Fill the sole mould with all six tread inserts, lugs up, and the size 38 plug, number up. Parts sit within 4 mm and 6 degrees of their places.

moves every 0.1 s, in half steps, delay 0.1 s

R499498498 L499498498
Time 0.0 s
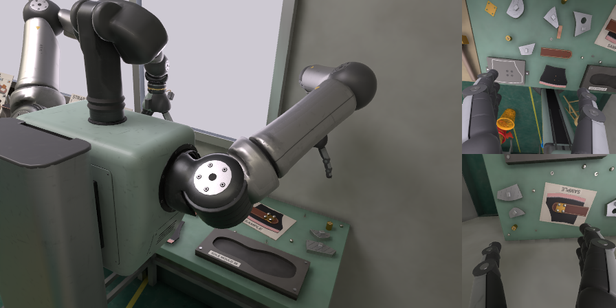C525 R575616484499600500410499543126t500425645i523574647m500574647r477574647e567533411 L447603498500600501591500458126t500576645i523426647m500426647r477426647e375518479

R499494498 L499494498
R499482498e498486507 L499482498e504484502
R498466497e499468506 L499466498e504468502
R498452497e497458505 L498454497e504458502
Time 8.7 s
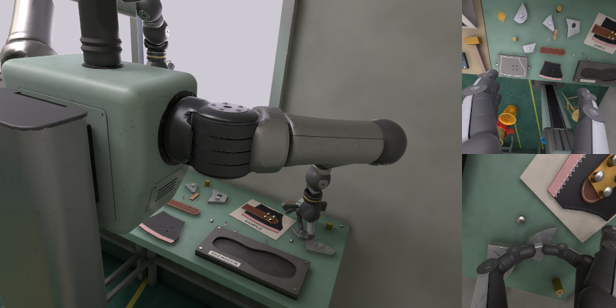C525 R578671469498599510483489598008t500486628i523598633m500512630r477598633e585558400 L447578498500600501591500458126t500576645i523426647m500426647r477426647e375493479

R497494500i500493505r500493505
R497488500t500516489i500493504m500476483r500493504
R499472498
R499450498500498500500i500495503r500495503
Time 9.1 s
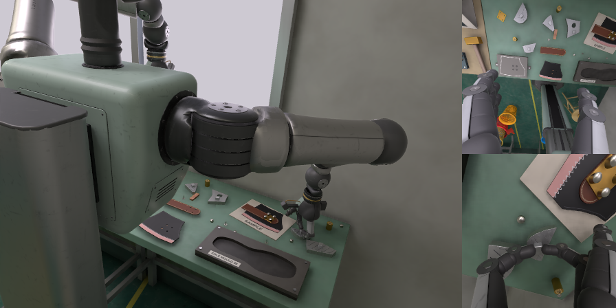C525 R578670469498599510483489598008t500486629i523589640m500511630r477589640e585558400 L447579498500600501591500458126t500576645i523426647m500426647r477426647e375493479

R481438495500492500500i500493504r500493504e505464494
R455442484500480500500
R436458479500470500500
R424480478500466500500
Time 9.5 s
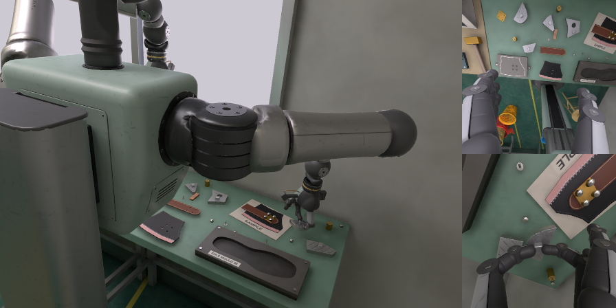C525 R573659467497599510476489596008t500486629i523582643m500511630r477582643e586551396 L447579498500600500591500458126t500576645i523426647m500426647r477426647e375493479

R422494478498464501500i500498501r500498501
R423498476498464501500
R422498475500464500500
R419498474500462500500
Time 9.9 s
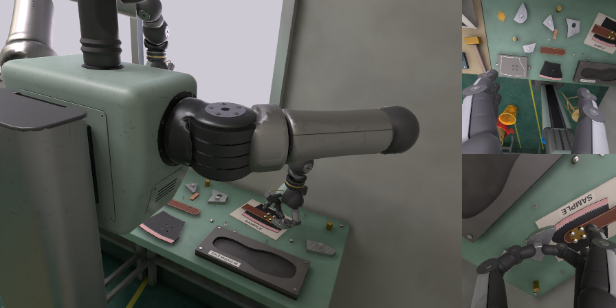C525 R557657462495599509451490587008t500486629i523580644m500511630r477580644e586550396 L447578498500600501591500458126t500576645i523426647m500426647r477426647e375493479

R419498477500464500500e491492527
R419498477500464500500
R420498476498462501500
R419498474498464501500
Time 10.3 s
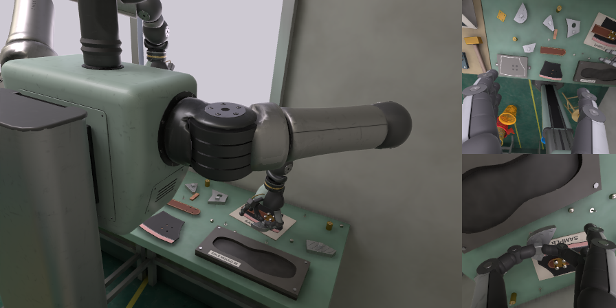C525 R537657456493599507426490567008t500486629i523580645m500511630r477580645e583549403 L447578498500600501591500458126t500576645i523426647m500426647r477426647e375493479

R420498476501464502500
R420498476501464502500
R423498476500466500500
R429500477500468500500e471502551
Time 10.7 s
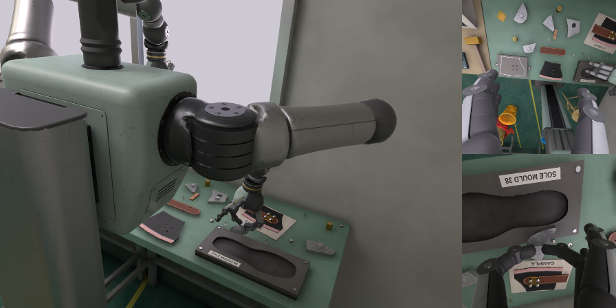C525 R522657452491599505412489547008t500486629i523580645m500511630r477580645e580550410 L447579498500600501591500458126t500576645i523426647m500426647r477426647e375493479

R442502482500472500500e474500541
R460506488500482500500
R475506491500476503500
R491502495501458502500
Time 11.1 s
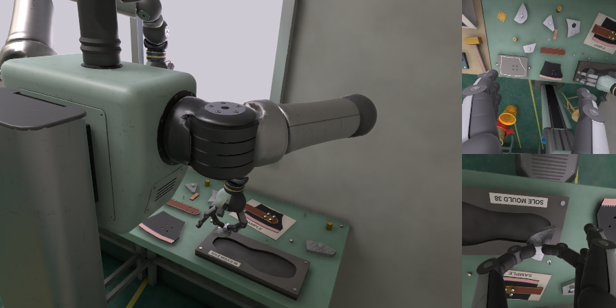C525 R510658448491600503405490528008t500486629i523580645m500511630r477580645e575551419 L447579498500600501591500458126t500576645i523426647m500426647r477426647e375493479

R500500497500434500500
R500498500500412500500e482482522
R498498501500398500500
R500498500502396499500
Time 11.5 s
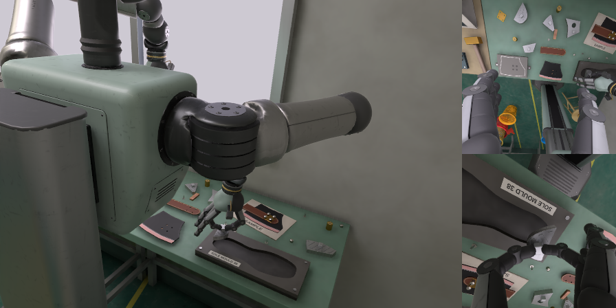C525 R509658448490599498402489481008t500486629i523580645m500511630r477580645e572549422 L447579498500600501591500458126t500576645i523426647m500426647r477426647e375493478

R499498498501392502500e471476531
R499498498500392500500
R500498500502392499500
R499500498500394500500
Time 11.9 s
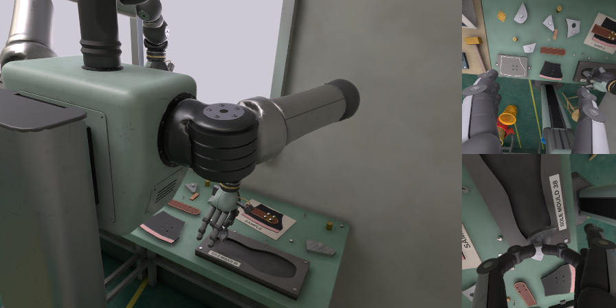C525 R509658448494599491447490416008t500486629i523580645m500511630r477580645e566544428 L447578498500600501591500458126t500576645i523426647m500426647r477426647e375493478

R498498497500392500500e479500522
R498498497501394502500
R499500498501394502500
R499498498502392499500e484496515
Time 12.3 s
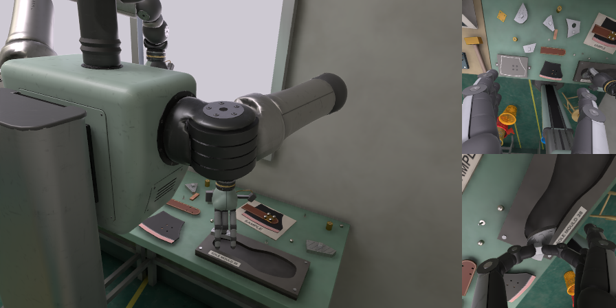C525 R508658448502600490524490403008t500486629i523580645m500511630r477580645e561543433 L447578498500600501591500458126t500576645i523426647m500426647r477426647e375493479

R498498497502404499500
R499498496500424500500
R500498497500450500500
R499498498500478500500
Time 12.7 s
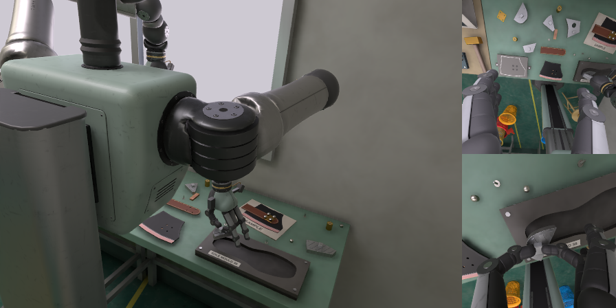C525 R508658448508600494581490443008t500486629i523580645m500511630r477580645e557541436 L447579498500600500591500458126t500576645i523426647m500426647r477426647e375493479

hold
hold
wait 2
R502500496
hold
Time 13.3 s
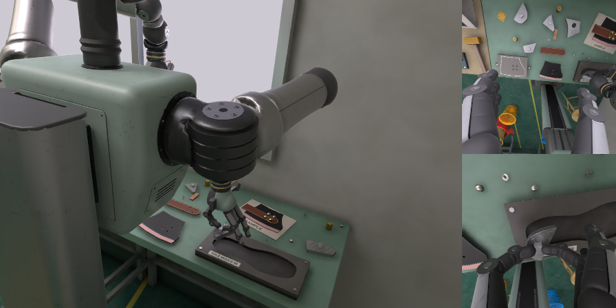C525 R508658448509600495587490451008t500486629i523580645m500511630r477580645e557541436 L447579498500600500591500458126t500576645i523426647m500426647r477426647e375493479

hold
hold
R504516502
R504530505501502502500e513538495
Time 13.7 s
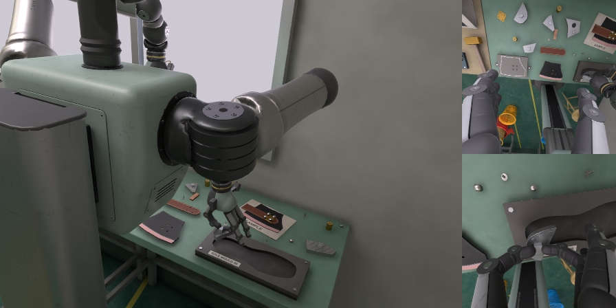C525 R509659448509600495587490451008t500486629i523580645m500511630r477580645e557541436 L447579498500600501591500458126t500576645i523426647m500426647r477426647e375493479

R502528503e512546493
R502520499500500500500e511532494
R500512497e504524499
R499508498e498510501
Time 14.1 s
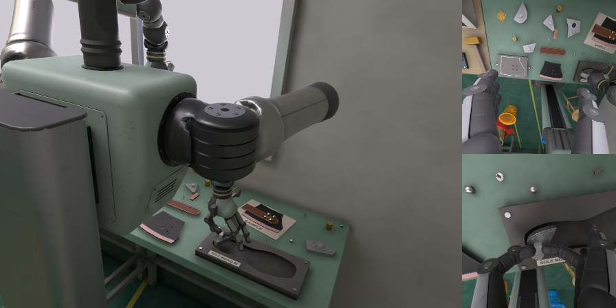C525 R509664449508600495586491450008t500486629i523580645m500511630r477580645e559549435 L447578498500600501591500458126t500576645i523426647m500426647r477426647e375493478

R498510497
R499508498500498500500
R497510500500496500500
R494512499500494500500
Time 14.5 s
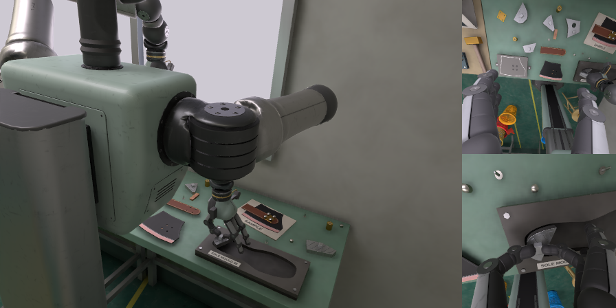C525 R509667448508600495587490451008t500486629i523580645m500511630r477580645e558551436 L447578498500600500591500458126t500576645i523426647m500426647r477426647e375493478

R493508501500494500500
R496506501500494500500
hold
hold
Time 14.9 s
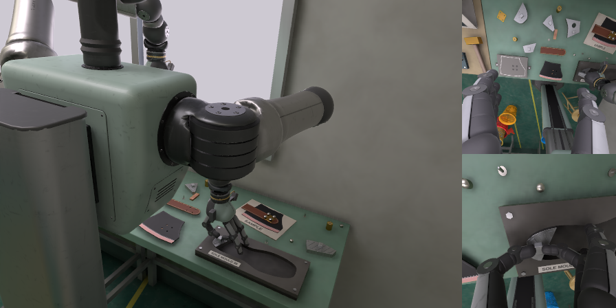C525 R508669449508600495589490455008t500486629i523580645m500512630r477580645e557552437 L447579498500600500591500458126t500576645i523426647m500426647r477426647e375493478

R499502498
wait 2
R499500498
R499498498t500512492i500499500m500481489r500499500
Rt500504498m500493497
Rt500499500i500501500m500499500r500501500
Ri500501500m500501500r500501500
Rt500499500
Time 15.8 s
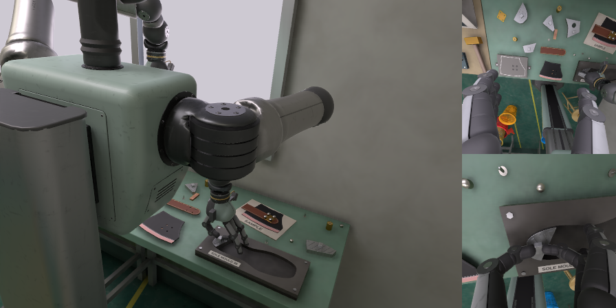C525 R508669449508600495589490455009t500485629i523580645m500512631r477580645e557552437 L447579498500600500591500458126t500576645i523426647m500426647r477426647e375493478

Rt500499500m500500499
Rt500497500m500502500
Rt500496500m500503500
Rt500497500
Rt500499500i500503499r500503499
R500498497i500512493r500512493
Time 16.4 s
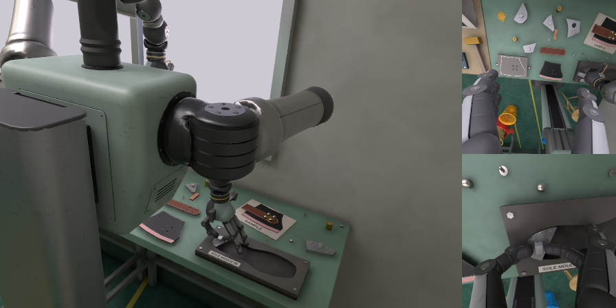C525 R508669449508600495589490455016t500482629i523580645m500516631r477580645e557552437 L447579498500600500591500458126t500576645i523426647m500426647r477426647e375493478

R500492497i500516490r500516490
R500482497502500499500i500513491r500513491
R500468497i500508494r500508494
R500456497i500504496r500504496
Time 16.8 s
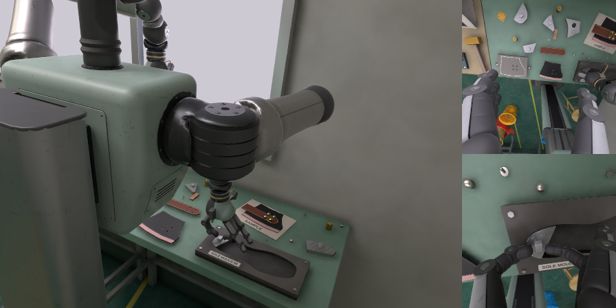C525 R508667449509600496589490455017t500482629i523595636m500516631r477595636e557551437 L447579498500600500591500458126t500576645i523426647m500426647r477426647e375493478

R500456497
R499464498i500504496r500504496
R500480500i500504497r500504497
R500492500
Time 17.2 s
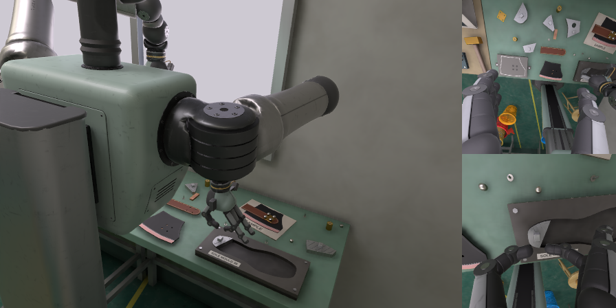C525 R508658449509600496589490455017t500482629i523595636m500516631r477595636e558545436 L447579498500600501591500458126t500576645i523426647m500426647r477426647e375493478

Ri500504496r500504496
Ri500504496r500504496
Ri500504496r500504496 B500501501
Ri500502498r500502498 B500507504
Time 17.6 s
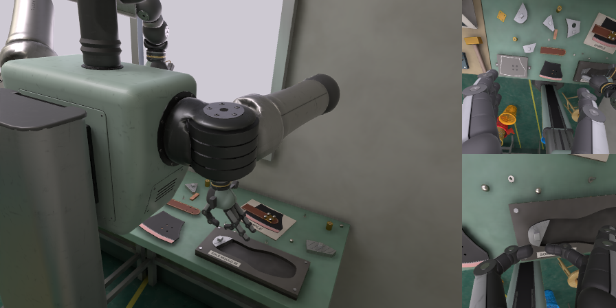C525 R508657449509600496589490455017t500482629i523597634m500516631r477597634e558544435 L447579498500600500591500458126t500576645i523426647m500426647r477426647e375493478

B501518512
B501532520
Ri500504497r500504497 B501544528
R487498503 B501552533
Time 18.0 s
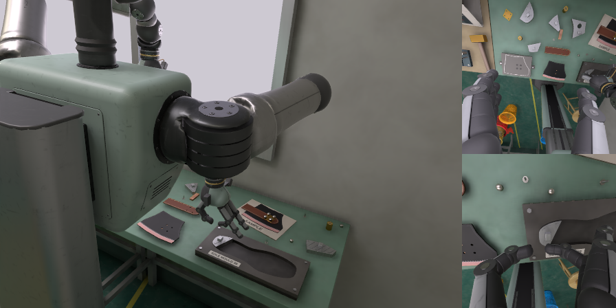C525 R497658456508600496591491459017t500482629i523595635m500516631r477595635e543544448 L435578502499600501592501462126t500576645i523426647m500426647r477426647e357493480

Ri500505496r500505496 B502558537
Ri500504496r500504496 B501560538
Ri500504497r500504497 B501558538
B501554535
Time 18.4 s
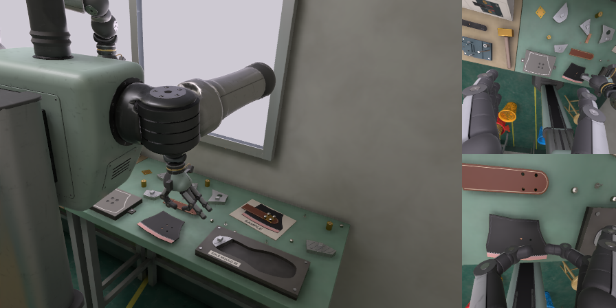C525 R467658471510599497594490468017t500482629i523600632m500516631r477600632e519544465 L400579511500600500596500471126t500576645i523426647m500426647r477426647e331493481

B501548531
B501538525
B501526517
B500514509
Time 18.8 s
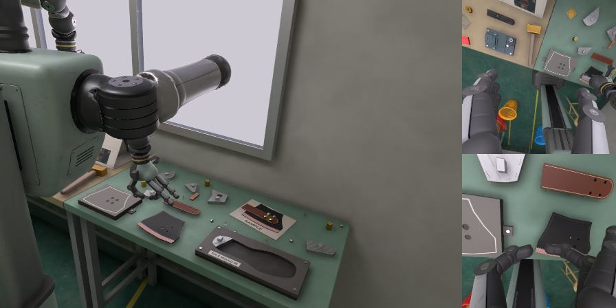C525 R438657482510599498597490477017t500482629i523602629m500516631r477602629e491544480 L367579515501600500598499481126t500576645i523426647m500426647r477426647e303493479

hold
hold
hold
hold
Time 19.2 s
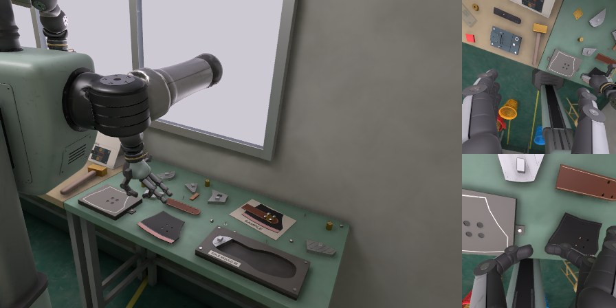C525 R435658483510600498597490479017t500482629i523603629m500516631r477603629e487544482 L364578515500600501598500482126t500576645i523426647m500426647r477426647e299493478

hold
hold
hold
hold
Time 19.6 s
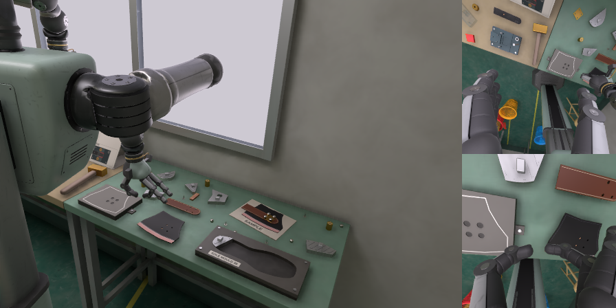C525 R434657483510599498597490479017t500482629i523603629m500516631r477603629e487544483 L363579515500600500598500482126t500576645i523426647m500426647r477426647e298493478

R503500500
R504498512500498500500t500496500m500504500
R504498528500494500500
R507498551500488500500
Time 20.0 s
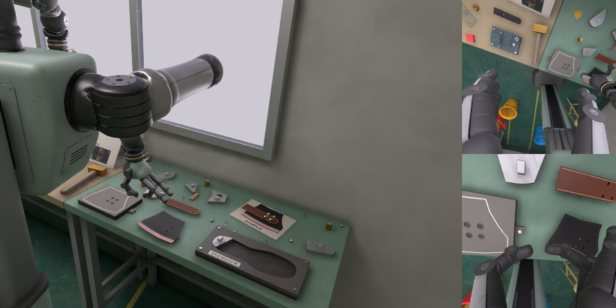C525 R435657484510600498597490480018t500481629i523603629m500517631r477603629e487544483 L363578515500600501598500482126t500576645i523426647m500426647r477426647e298493478

R511500573500484500500
R514500586500482500500
R516498592502480499500
R516498599503480500500
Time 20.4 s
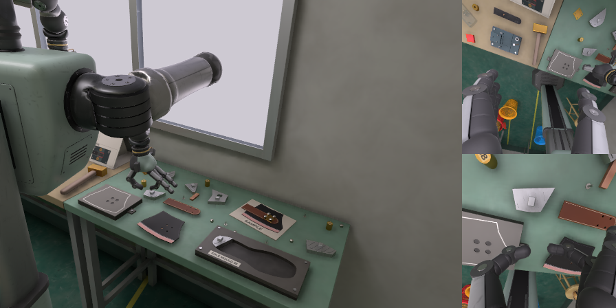C525 R437658499510599499599490490024t500478629i523603629m500520631r477603629e486543483 L363579515500600501598500482126t500576645i523426647m500426647r477426647e298493478

R515498597501480502500
R515498597500478500500
R515498597502478499500e458498515
R513498599503478500500e454506516
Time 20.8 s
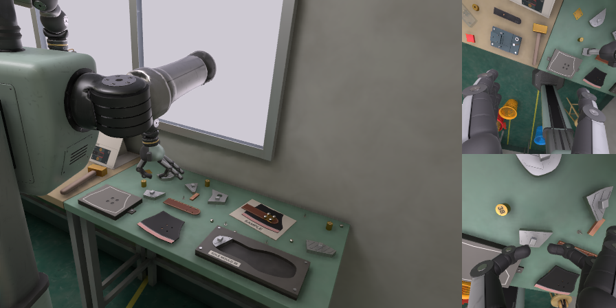C525 R440657521510600500599490506025t500478629i523603629m500520631r477603629e480543485 L363579515500600501598500482126t500576645i523426647m500426647r477426647e298493478

R515498597502480499500e454530516
R514506586502482499500
R512514574501484502500
R508518549503488500500
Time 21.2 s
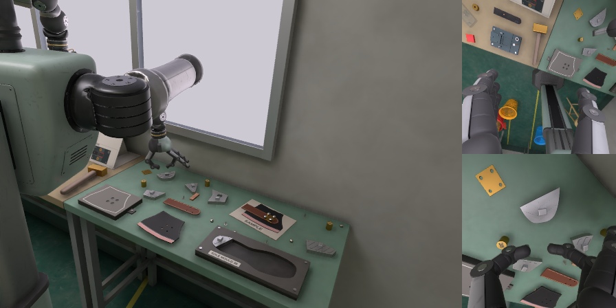C525 R443658542510600502597490521025t500478629i523603629m500520631r477603629e470547488 L363579515500600501598500482126t500576645i523426647m500426647r477426647e298493478

R504520522502494499500
R502512506
R502504499
hold
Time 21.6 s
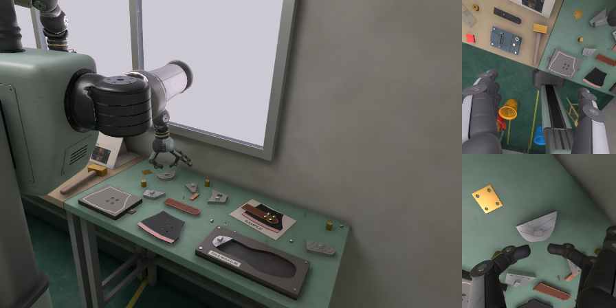C525 R444662550510600502596490527025t500478629i523603629m500520631r477603629e464552490 L363579515500600501598500482126t500576645i523426647m500426647r477426647e298493478

hold
R501506502
R501514507501502502500
R502526509
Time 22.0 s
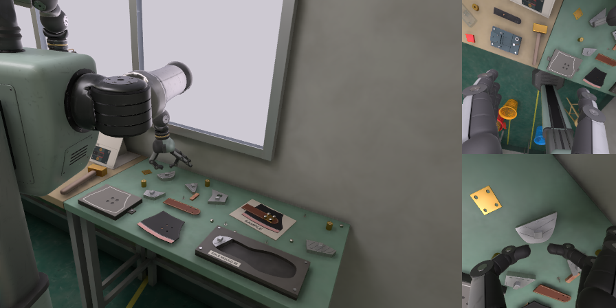C525 R444663551510600503596490526025t500478629i523603629m500520631r477603629e463553490 L363579515500600501598500482126t500576645i523426647m500426647r477426647e298493478

R502534506500502500500
R501530502
R499522498t500503500m500498500
R502512499t500507500m500495500
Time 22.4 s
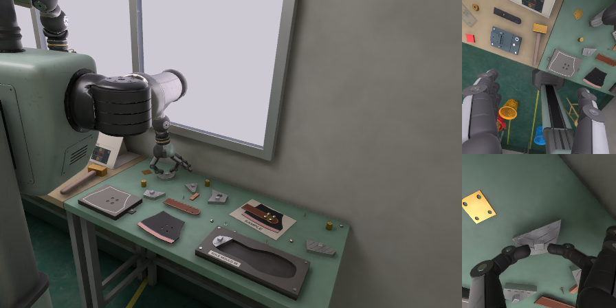C525 R444670552509600502596490525025t500478629i523603629m500520631r477603629e459559490 L363579515500600501598500482126t500576645i523426647m500426647r477426647e298493478

R502506496t500506500m500495500
Rm500495500
Rt500503500m500495500
Rt500500499i500499501m500495498r500499501
Rt500507495i500495504m500486491r500495504
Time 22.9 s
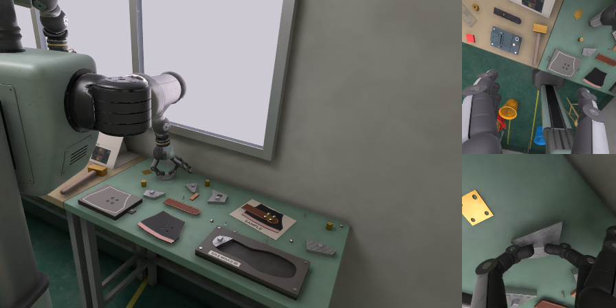C525 R444672552509600502596490525014t500484629i523603629m500515631r477603629e459561490 L363579515500600501598500482126t500576645i523426647m500426647r477426647e298493478

Rt500512491i500494505m500478484r500494505
Rt500514491i500494505m500477484r500494505
Rt500515491i500494505m500476485r500494505
Ri500494505r500494505
